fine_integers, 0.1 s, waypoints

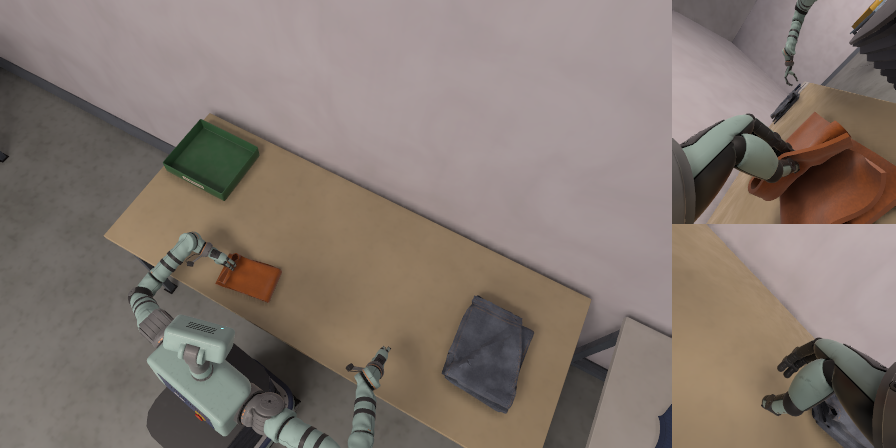R 475 -414 938, 14 0 -99, 99 1 14, 36, tips 13 15 105, 17 63 105, 4 63 105. L 418 295 865, 14 -48 -87, -25 83 -50, 0, tips 12 -29 104, 18 -42 106, 4 -42 107. Base. Camera 94 -457 2741, 36 25 -90, 60 -80 2
47517,-41404,93804,21397,21569,1591,3621,1271,1460,10470,1732,6341,10536,371,6342,10508,41847,29527,86474,-4321,29323,-7885,35,1219,-2938,10448,1834,-4239,10562,395,-4228,10667,0,0,0

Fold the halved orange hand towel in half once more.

47509,-41450,93730,21345,21503,1626,3657,1284,1465,10472,1786,6406,10498,373,6344,10504,41858,29700,86433,-4326,29322,-7891,0,1674,-6096,8919,1474,-1878,9239,443,-2947,9891,1,-1,-14
